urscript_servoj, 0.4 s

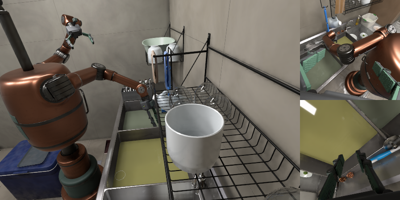R joints 97 -19 134 91 -104 -45 36, 508 -439 346, -1 -42 -91, 99 13 -8, 40. L joints 77 59 -20 102 -51 90 -25, 366 73 894, -10 -77 -63, -98 17 -5, 138. Torso joints 550. Camera -169 -1090 1051, 61 63 -48, 67 -73 -9
servoj([1.7002, -0.3310, 2.3303, 1.5899, -1.8138, -0.7911, 0.6296]) # right
rq_move(181) # right
servoj([1.3366, 1.0268, -0.3487, 1.7853, -0.8912, 1.5639, -0.4322]) # left
rq_move(0) # left
set_torso([0.550])

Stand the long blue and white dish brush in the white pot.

servoj([1.6578, -0.3298, 2.2696, 1.4267, -1.8220, -0.8060, 1.0888]) # right
servoj([1.3386, 1.0265, -0.3490, 1.7836, -0.8906, 1.5647, -0.4318]) # left
set_torso([0.549])
